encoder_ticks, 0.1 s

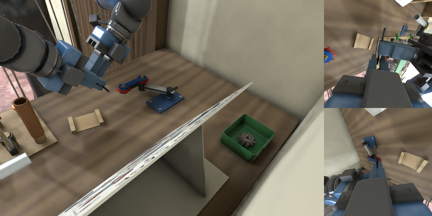R joints -9 -3 105 44 -92 15, 411 -3 967, 0 71 -71, 0 -71 -71, 3. L joints -12 -10 110 44 -89 15, 369 -4 959, 0 -71 -71, -1 -71 71, 13. Torso joints 797. Base. Camera 808 -184 1276, -51 53 -68, 68 73 6
1942,2014,3240,2552,1001,2216,3,1911,1940,3298,2546,1034,2224,13,797,0,0,2048

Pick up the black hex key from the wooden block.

1942,2013,3242,2551,1002,2218,0,1911,1940,3298,2546,1033,2224,0,797,0,0,2048
